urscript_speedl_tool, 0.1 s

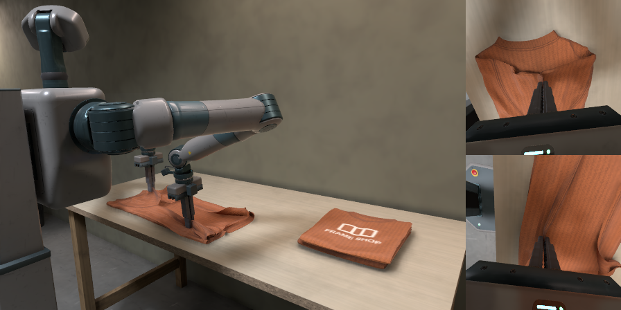R -172 480 1157, 6 100 7, 63 -9 77, 5. L -397 447 1513, 0 100 0, 64 0 77, 3. Base. Camera 503, -1 19 98, 100 3 0

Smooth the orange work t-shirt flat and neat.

speedl(in_tool([0.001, 0.021, -0.051, 0.05, -0.01, 0.00]), a=5) # right
rq_move(255) # right
speedl(in_tool([0.000, 0.015, 0.000, 0.00, 0.00, 0.00]), a=5) # left
rq_move(255) # left
set_base([0.000, 0.000, 0.00])
